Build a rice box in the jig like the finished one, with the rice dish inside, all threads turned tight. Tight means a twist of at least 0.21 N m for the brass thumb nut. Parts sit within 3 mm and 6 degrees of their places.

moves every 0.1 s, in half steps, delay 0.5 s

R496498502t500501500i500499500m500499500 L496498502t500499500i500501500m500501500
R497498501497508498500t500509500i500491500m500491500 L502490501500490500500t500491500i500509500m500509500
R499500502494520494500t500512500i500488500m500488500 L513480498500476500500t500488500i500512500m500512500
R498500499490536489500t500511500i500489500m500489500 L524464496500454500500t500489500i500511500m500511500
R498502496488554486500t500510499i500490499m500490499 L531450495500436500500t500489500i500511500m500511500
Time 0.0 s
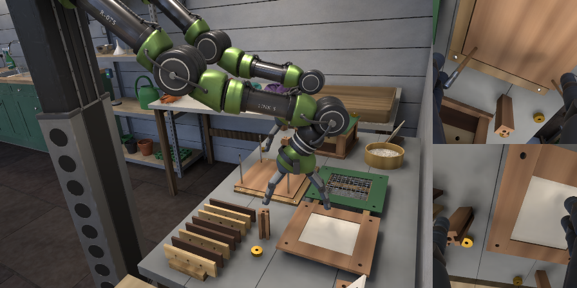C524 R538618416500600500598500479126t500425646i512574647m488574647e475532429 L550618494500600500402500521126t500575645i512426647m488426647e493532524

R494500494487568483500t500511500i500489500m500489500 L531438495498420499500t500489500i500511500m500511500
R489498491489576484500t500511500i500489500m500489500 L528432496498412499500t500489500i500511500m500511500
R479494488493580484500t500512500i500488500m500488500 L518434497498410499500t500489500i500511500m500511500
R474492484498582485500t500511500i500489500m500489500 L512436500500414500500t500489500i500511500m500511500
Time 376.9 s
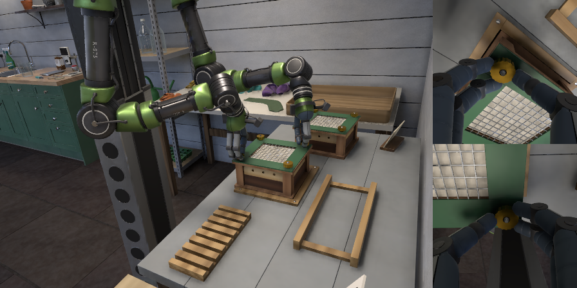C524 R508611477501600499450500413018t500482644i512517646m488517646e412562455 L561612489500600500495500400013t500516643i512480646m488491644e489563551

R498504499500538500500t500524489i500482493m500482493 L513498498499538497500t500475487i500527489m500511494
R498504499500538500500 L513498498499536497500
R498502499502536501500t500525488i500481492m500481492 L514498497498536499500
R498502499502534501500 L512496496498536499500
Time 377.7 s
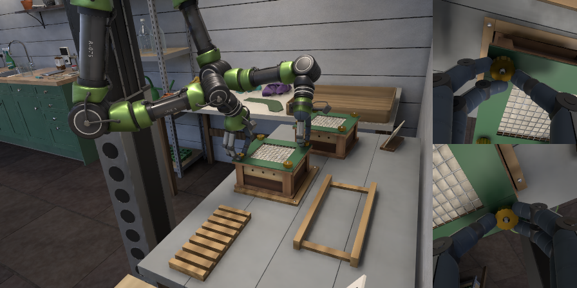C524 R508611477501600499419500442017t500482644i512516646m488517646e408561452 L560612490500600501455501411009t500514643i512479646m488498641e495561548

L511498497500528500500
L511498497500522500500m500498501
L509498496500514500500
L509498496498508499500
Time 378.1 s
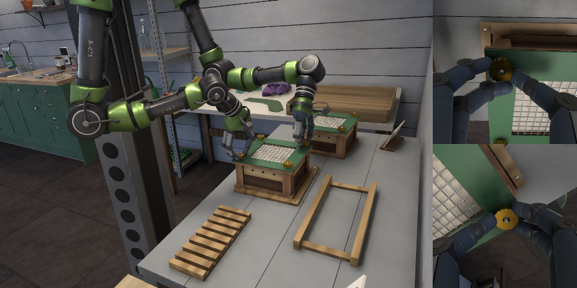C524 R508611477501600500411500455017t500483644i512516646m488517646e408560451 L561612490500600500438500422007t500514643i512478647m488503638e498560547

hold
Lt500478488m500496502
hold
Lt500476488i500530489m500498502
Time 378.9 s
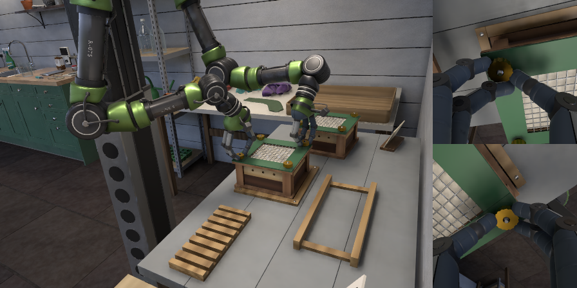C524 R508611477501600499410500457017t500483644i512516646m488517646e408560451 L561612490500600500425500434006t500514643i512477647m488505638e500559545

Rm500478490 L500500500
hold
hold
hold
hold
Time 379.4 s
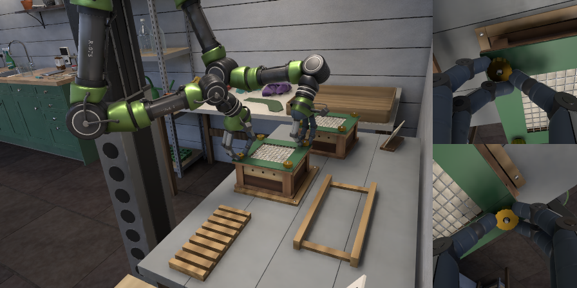C524 R508611477500600500410500457017t500483644i512516646m488517646e408560450 L560611489500600500425500434006t500513643i512476647m488504638e500559545

L500500500500500500500
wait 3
R497502501500492500500t500518492i500487495m500486495 L505498499500494500500t500486494i500521494
R497502501500482500500t500503499i500498499m500497499 L510498499500488500500t500498499i500504499
R497502501500476500500t500499500i500501500m500501500 L513498498499484502500t500501500i500499500m500499500
R497502501500476500500t500498500i500502500m500503500 L511498497497482501500t500502500i500497500m500497501
R498502499500478500500t500497500i500503500m500504500 L511498497498482499500t500502500i500496500m500495501
R498502499502480501500t500495500i500507500m500507500 L511498497498480499500t500506500i500493500m500487503
R500500500502470501500t500494501i500507501m500506501 L509498496501466498500t500511501i500492500m500474507
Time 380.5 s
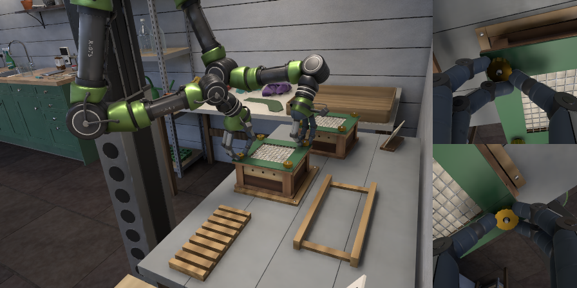C524 R508611477500600499412500453018t500482644i512517646m488517646e408561451 L560611489500600501427501432007t500514643i512476647m488504638e499560545

R500500500500454500500t500493501m500506501 L508498498501444498500t500510502i500492500m500467509
R499500502500430500500t500496501m500505501 L512498500501416498500i500495500m500459509
R501502503500412500500m500505501 L514500504501394498500i500502500m500455509
R502502504500402500500i500501500m500502500 L516502505498380499500i500506500m500454508
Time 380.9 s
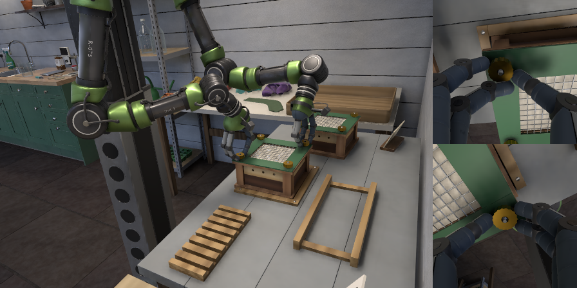C524 R507611477500600499419500441026t500477644i512521646m488521646e408561452 L561612489500600500434500425012t500517643i512474647m488504637e499560546

R505500503500398500500t500501500 L515508507498376499500i500506500m500456506
R503498502500402500500m500499500 L506502501498382499500m500497501
R497498501500410500500 L500498500499392497500m500517500
R495498501500424500500 L496498500499410497500i500501500m500522500
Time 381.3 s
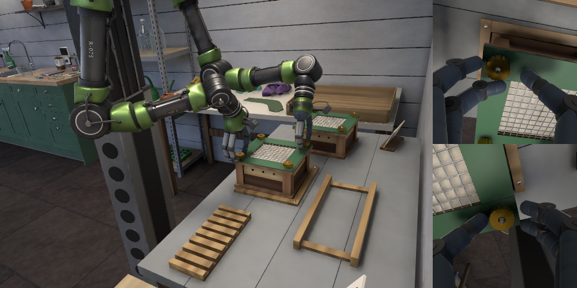C524 R506611477500600499439500421037t500472645i512526647m488526646e410561454 L560611488500600501462501408030t500527645i512467647m488492639e495561548

R495498501500440500500 L495498497498428496500m500517499
R497500501499462502500 L498498499499454497500
Lm500503500
L502498501500492500500
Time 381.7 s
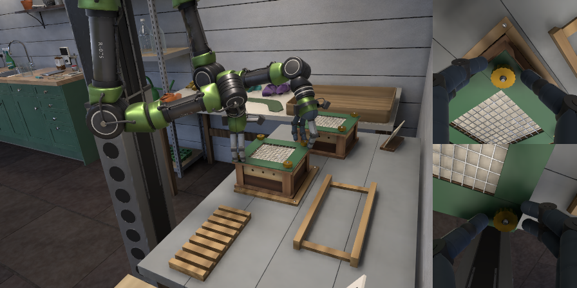C524 R508611477501600500499500400037t500472645i512526647m488527646e421564457 L563612489499600501538501407045t500527645i512473647m488458647e485564553

hold
L497498501
R497498501
hold
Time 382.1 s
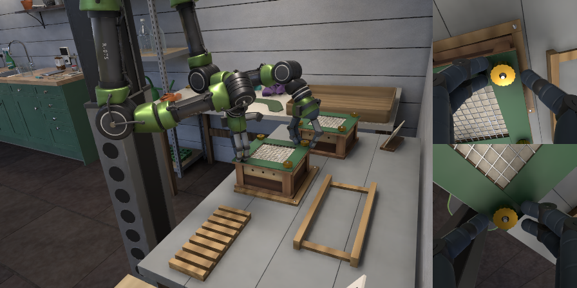C524 R507611477501600500526499403037t500472645i512526647m488526647e425565457 L563611489500600500566500425037t500527645i512473647m488474646e483565554

L497500501
L497500501
hold
hold
L497498501
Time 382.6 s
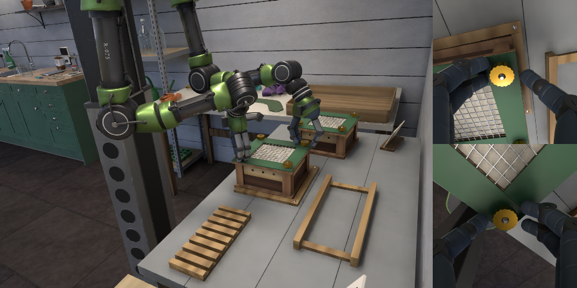C524 R507611477500600499526499404037t500472645i512526647m488526647e426565457 L563611489500600500566500425037t500527645i512473647m488474647e482565554

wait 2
Rt500508500i500491500m500492500 Lt500492500i500509500m500509500
R498500503t500512500i500488500m500488500 Lt500497499i500502499m500503499
R498500503500502500500t500503500i500499500m500499500 L499498502500502500500t500487496i500510497m500511497
Rt500508497i500493498m500493498 Lt500496500i500505500m500505500
Rt500518492i500485494m500486495 Li500503501m500503501
R497498501500502500500t500530485i500475490m500475490 L497498501500502500500t500498500i500501500m500501500
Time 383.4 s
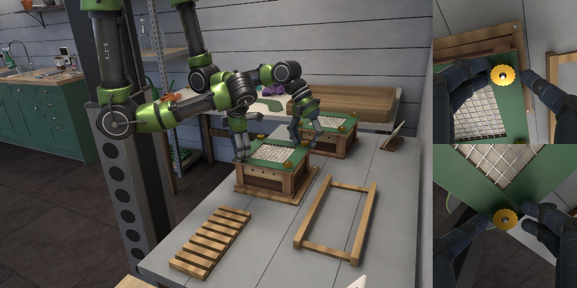C524 R507611477500600499526499403037t500473645i512526647m488526647e426565457 L563611489500600500566500425037t500527645i512473647m488474647e482565554

Rt500529485i500475489 L497500501t500485494i500511496m500511496
R500498500501504498500i500475489 L497500501500504500500t500474486i500520491m500520491
R500498500501508498500 L497500501500508500500t500473485i500521491m500521490
R500498500501516498500 L497498501498516499500t500472485i500523490m500523490
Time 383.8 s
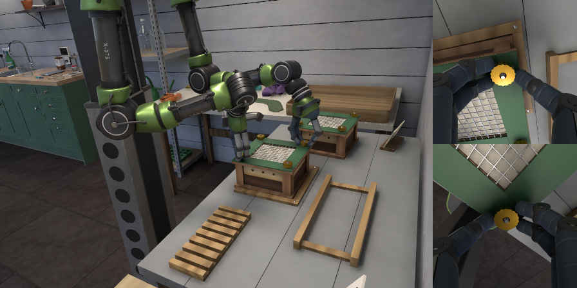C524 R507611477500600499525499403021t500481645i512519646m488519646e425565457 L563611489500600500566500425021t500519644i512480646m488481646e482565554

R499498502500524500500 L496498502498524499500t500473486
R500498500500532500500 L496498502500532500500
R500498500500536500500 L497498501500536500500m500522491
R500498500500536500500 L497498501500538500500
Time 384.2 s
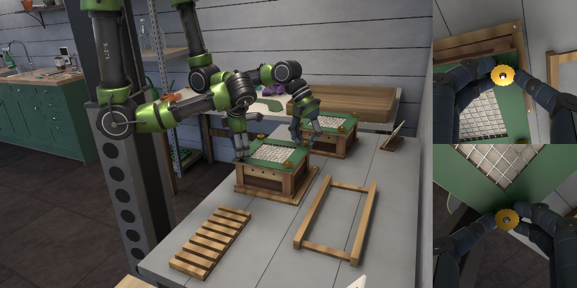C524 R507612477500600500524500403017t500483644i512518646m488516645e425565457 L563611489500600500565500424017t500517643i512482645m488483645e483565554

R497500501500494500500 L499498502500494500500
Li500525490m500518492
hold
hold
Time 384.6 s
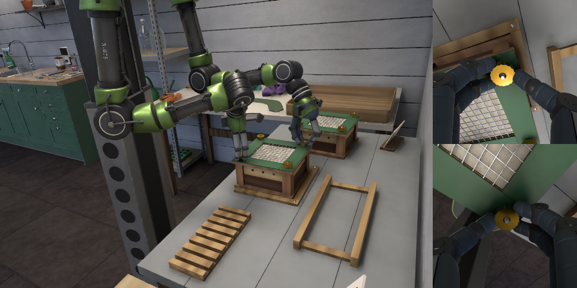C524 R507612477500600500511500401017t500483644i512518646m488516645e422564457 L563611489500600500553500416017t500517643i512482645m488484645e483564554

hold
R499498502500506500500
R499496502502514501500
R499496502502524501500
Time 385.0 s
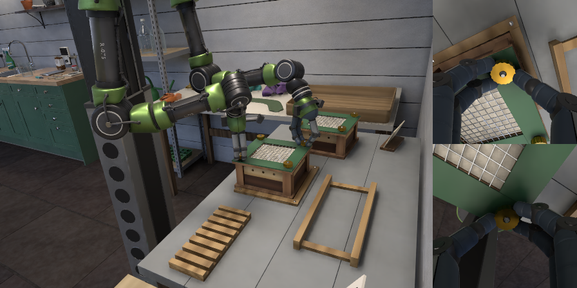C524 R507612477500600500510499400016t500483644i512518646m488515645e423564457 L562611489499600500552501415016t500516643i512481646m488486645e483564554

R499496502502530501500
R499498502500534500500
R499498502500534500500
R499498502500536500500
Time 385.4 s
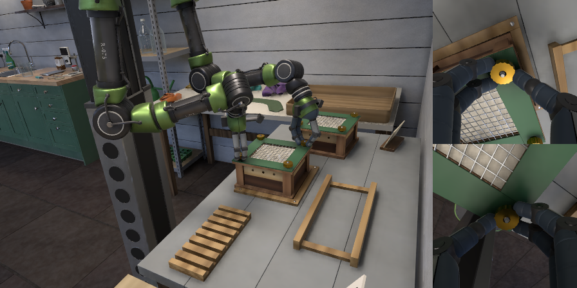C524 R507612477500600499509499400016t500483644i512518646m488515645e422564457 L562611489499600500553501415016t500516643i512481646m488486645e483564554

R499498502501534498500
R499498502501528498500
R499498502501520498500
R499498502500516500500
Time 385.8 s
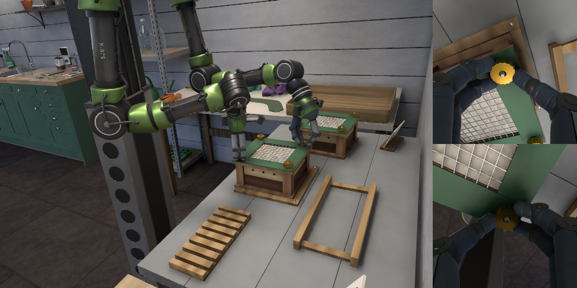C524 R507612477500600500492500400017t500483644i512518646m488515645e420564457 L562611489499600500553501415016t500516643i512481646m488486645e483564554

R499496502500514500500
R499496502500514500500
R499498502500512500500
R499498502500512500500
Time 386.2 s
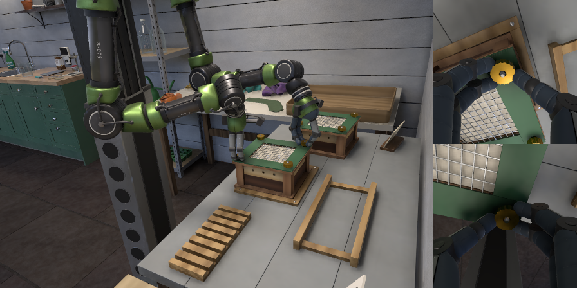C524 R507612477500600500474500403017t500483644i512518646m488515645e417563456 L562611489499600500553501415016t500516643i512481646m488486645e483564554

R497498501500512500500 Li500526489
R497496501500514500500
R497498501500514500500
R499498502501514498500
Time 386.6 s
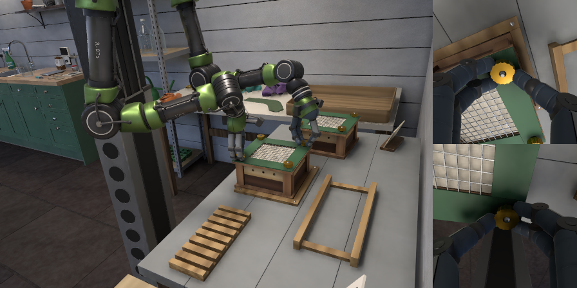C524 R507612477500600500467500406017t500483644i512518646m488515645e416563456 L562611489499600500553501415016t500516643i512481646m488486645e483564554

R499498502501514498500
R499498502500520500500
R499498502500526500500
R500498500500526500500
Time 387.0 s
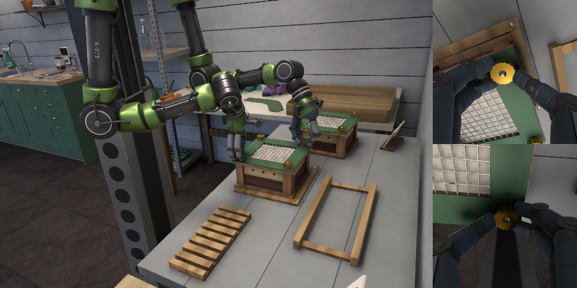C524 R507612477500600500460500408017t500483644i512518646m488515645e414563456 L562611489499600500553501415016t500516643i512481646m488485645e483564554

R500498500501522498500
R498498499500516500500
R497498501500514500500
R497498501500512500500
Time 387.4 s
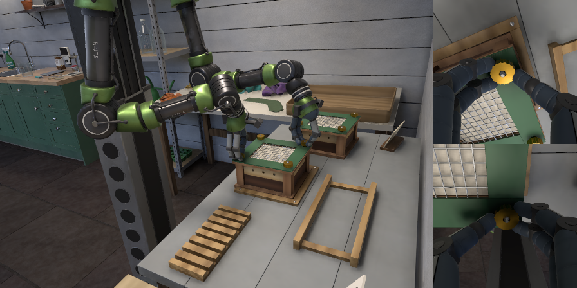C524 R507612478500600500452500412017t500483644i512518646m488515645e413562455 L562611489499600500553501415016t500516643i512481646m488486645e483564554

R497498501500514500500
R497498501500520500500
R497498501500528500500
R497498501501534498500
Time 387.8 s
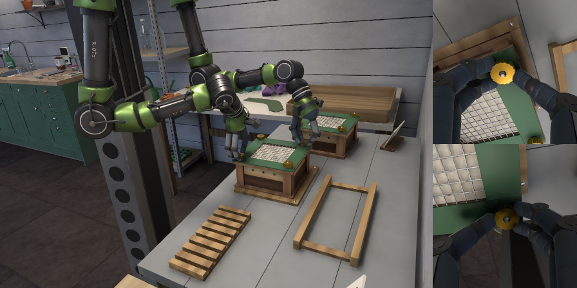C524 R507612477500600500442500418017t500483644i512518646m488515645e412562455 L562611489499600500553500415016t500516643i512481646m488486645e483564554

R497498501501534498500
R497498501500528500500
R497498501500522500500
R497498501500518500500
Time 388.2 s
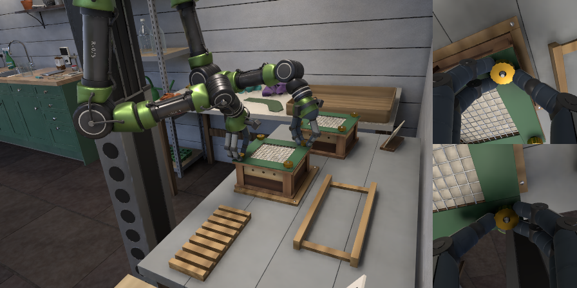C524 R508612477500600500435500424017t500483644i512517646m488516646e410562454 L562611489499600500553501415016t500516643i512481646m488485645e483564554

R497498501500514500500
R497498501500514500500
R497498501500514500500
R497498501500512500500t500527486m500478490
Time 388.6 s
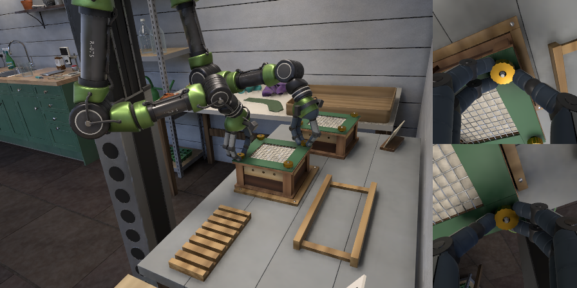C524 R508611477500600500423500436017t500483644i512517646m488516646e409561453 L562611489499600500553501415016t500516643i512481646m488486645e483564554

R497498501500512500500
R497498501500512500500
R497498501500512500500 Lt500474487i500527488
R497498501500510500500
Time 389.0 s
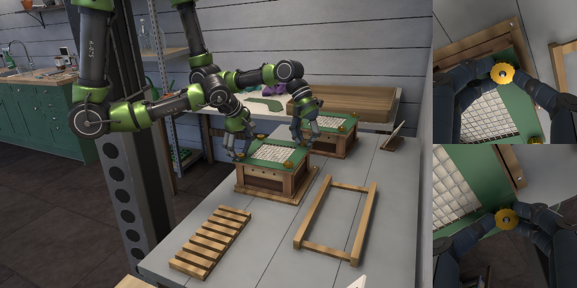C524 R508611477500600500419500442017t500483644i512517646m488516646e409561452 L562611489499600500553501415016t500516643i512481646m488486645e483564554

R497498501500510500500
R497498501500510500500
R497498501500510500500
R497498501500508500500
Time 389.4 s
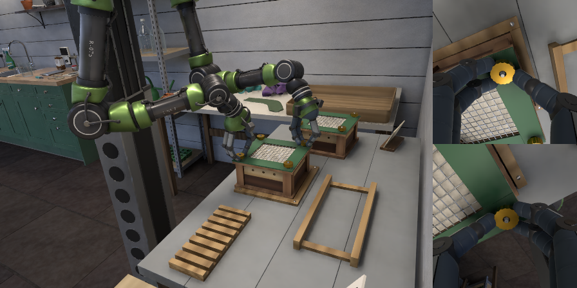C524 R508611477500600500415500447016t500483644i512517646m488515645e408561451 L562611489499600500553501415016t500516643i512481646m488486645e483564554

R497498501500508500500
R497498501500508500500
R497498501501508498500
hold
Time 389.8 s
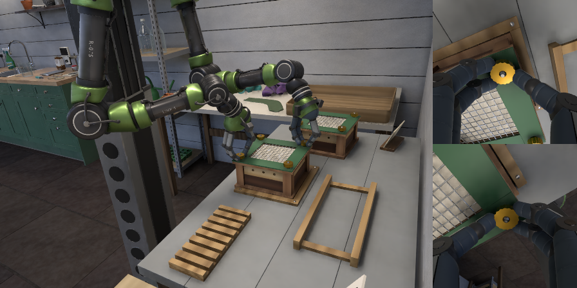C524 R508611477500600500413500451016t500483644i512517646m488515645e408561451 L562611489499600500553501415016t500516643i512481646m488486645e483564554

hold
hold
R497498501500492500500t500521491i500481492m500485494 L501498503498502499500t500480491i500521491m500514494
R497498501500484500500t500507498i500493498m500495498 L501498503498506499500t500493498i500507498m500505499
